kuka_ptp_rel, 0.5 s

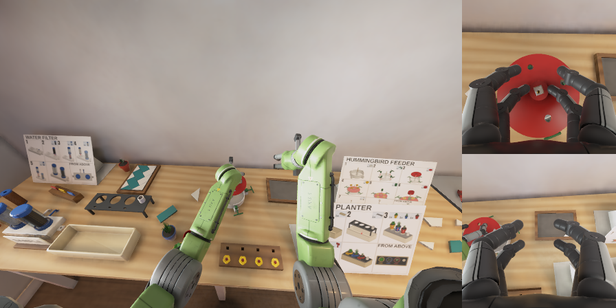R joints 6 -25 92 72 136 122 -131, 568 -258 326, 64 -10 -76, -15 -99 1, 46, tips 18 -31 147, 18 30 147, -18 33 146, -18 -33 146. L joints -27 -3 65 47 10 -83 134, 652 -35 159, 65 -8 -76, -12 -99 0, 54, tips 18 35 147, 18 -35 147, -18 -22 149, -18 22 149. Torso joints 794. Base. Camera 118 -5 770, 76 -4 -65, -5 -100 0

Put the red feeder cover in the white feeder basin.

R: GRIP(45.9)
L: PTP_REL {A1 -0.03, A2 -0.28, A3 -4.94, A4 -0.94, A5 -3.36, A6 7.46, A7 -0.99}
L: GRIP(54.0)
